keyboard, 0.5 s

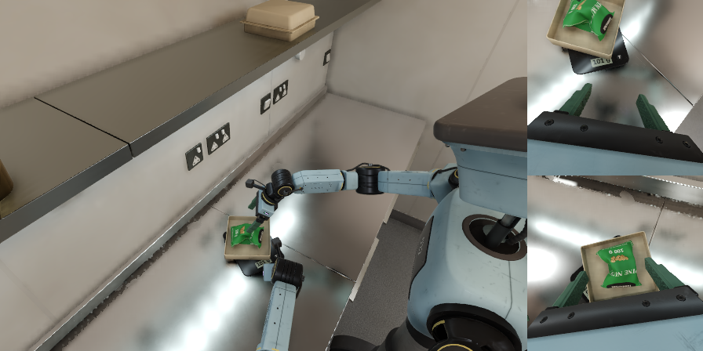R -23 862 738, -50 87 2, 2 -1 100, 101. L 75 881 534, -2 84 54, 100 0 3, 80. Camera 1917, 2 66 75, 100 -3 0

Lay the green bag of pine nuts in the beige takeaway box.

esc
